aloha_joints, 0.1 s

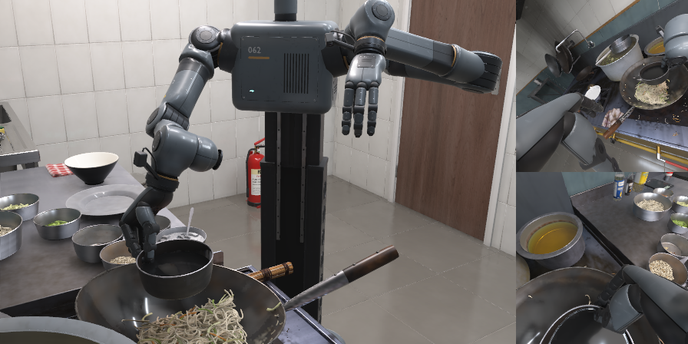R joints 47 16 -37 69 17 -90 153, 723 -128 169, 53 34 -78, -16 -86 -48, 0, tips 15 34 123, 23 46 123, 6 51 126, -13 48 121. L joints 23 80 -7 143 65 -88 59, 481 237 398, 0 0 -100, -100 0 0, 96, tips 17 13 122, 29 -106 123, 6 -107 125, -18 -107 121. Torso joints 792. Camera 1516 314 636, -91 -25 -32, -26 97 -1
[0.404, 1.388, -0.117, 2.487, 1.132, -1.531, 1.030, 1.00, 0.017, 0.013, 0.122, 0.029, -0.106, 0.123, 0.006, -0.107, 0.125, -0.018, -0.107, 0.121, 0.818, 0.285, -0.647, 1.198, 0.299, -1.578, 2.676, 0.00, 0.015, 0.034, 0.123, 0.023, 0.046, 0.123, 0.006, 0.051, 0.126, -0.013, 0.048, 0.121, 0.792]

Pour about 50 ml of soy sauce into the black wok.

[0.400, 1.389, -0.112, 2.490, 1.132, -1.531, 1.030, 1.00, 0.017, 0.013, 0.122, 0.029, -0.106, 0.123, 0.006, -0.107, 0.125, -0.018, -0.107, 0.121, 0.811, 0.289, -0.640, 1.213, 0.302, -1.579, 2.677, 0.00, 0.021, 0.067, 0.107, 0.022, 0.028, 0.113, 0.006, 0.037, 0.118, -0.013, 0.044, 0.119, 0.792]
